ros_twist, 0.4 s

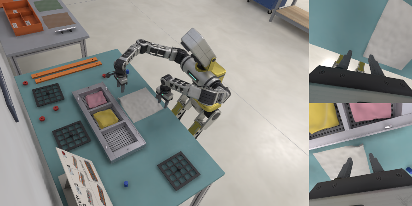R 536 -234 112, 0 0 -100, 1 -100 0, 49. L 356 24 112, 0 0 -100, 18 -98 0, 50. Base. Camera 1074 847 1267, -42 -54 -73, -84 53 9

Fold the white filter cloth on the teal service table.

right_twist: {linear: {x: 0.001, y: 0.022, z: -0.004}, angular: {x: 0.00, y: 0.00, z: 0.00}}
right_gripper: {position: 0.049}
left_twist: {linear: {x: -0.014, y: -0.037, z: -0.004}, angular: {x: 0.00, y: 0.01, z: -0.06}}
left_gripper: {position: 0.050}
cmd_vel: {linear: {x: 0.000, y: 0.000}, angular: {z: 0.000}}
